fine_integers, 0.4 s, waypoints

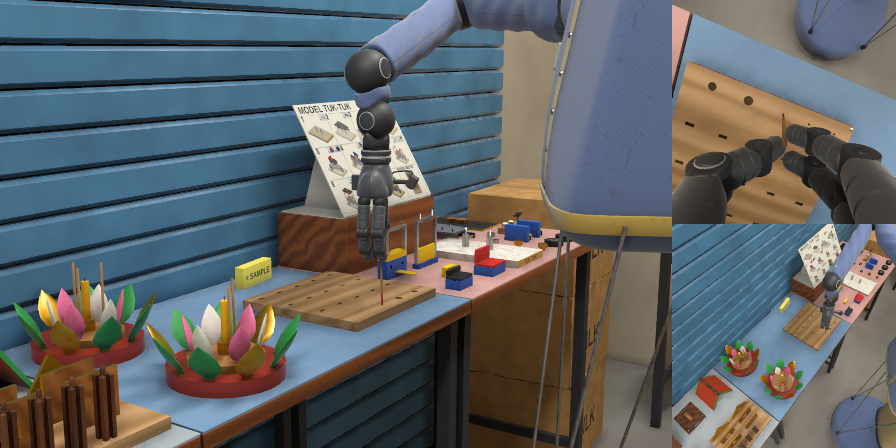R 476 -375 116, 0 0 -100, 13 99 0, 0, tips 0 -10 177, 15 10 178, -15 10 178. Base. Camera 274 1370 503, 16 -97 -19, -99 -16 -1
47566,-37511,11561,-2116,-31315,11,0,0,-998,17697,1517,1022,17850,-1517,957,17820,0,0,0

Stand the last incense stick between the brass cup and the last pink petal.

47282,-37585,11524,-2133,-31560,-96,0,0,-556,17560,1517,697,17714,-1517,681,17738,0,2,-4
